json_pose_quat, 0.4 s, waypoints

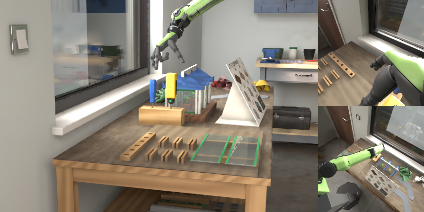R 263 -721 277, 23 46 -86, 67 -71 -20, 96, tips 15 -9 124, 24 102 126, 7 102 126, -10 40 66. Base. Camera 1768 265 451, -81 -56 -19, -57 82 0
{"arm": {"position": [0.263, -0.721, 0.277], "rotation": [0.180, -0.904, -0.334, -0.196], "gripper": 0.096, "thumb": [0.015, -0.009, 0.124], "index": [0.024, 0.102, 0.126], "middle": [0.007, 0.102, 0.126], "ring": [-0.010, 0.040, 0.066]}, "base": [0.000, 0.000, 0.000]}

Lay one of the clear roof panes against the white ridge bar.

{"arm": {"position": [0.263, -0.719, 0.277], "rotation": [0.176, -0.906, -0.331, -0.196], "thumb": [0.015, -0.009, 0.125], "middle": [0.007, 0.103, 0.125]}, "base": [0.024, 0.000, 0.024]}
